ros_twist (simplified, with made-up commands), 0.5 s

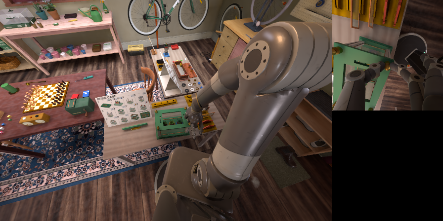R 388 100 205, 0 -1 -100, -77 -63 1, 10, tips 0 -19 175, 30 95 176, 0 15 177, -30 107 171. Base. Head 16 58. Camera 5 175 946, 50 15 -85, 28 -96 0

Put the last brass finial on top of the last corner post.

twist: {linear: {x: 0.000, y: -0.001, z: 0.006}, angular: {x: 0.00, y: 0.00, z: 0.00}}
gripper: {position: 0.015}
thumb: {thumb_x: 0.000, thumb_y: -0.024, thumb_z: 0.006}
index: {index_x: 0.000, index_y: 0.000, index_z: 0.000}
middle: {middle_x: 0.000, middle_y: 0.035, middle_z: 0.010}
ring: {ring_x: 0.000, ring_y: 0.000, ring_z: 0.000}
cmd_vel: {linear: {x: 0.000, y: 0.000}, angular: {z: 0.000}}
head: {pan: 0.00, tilt: 0.00}
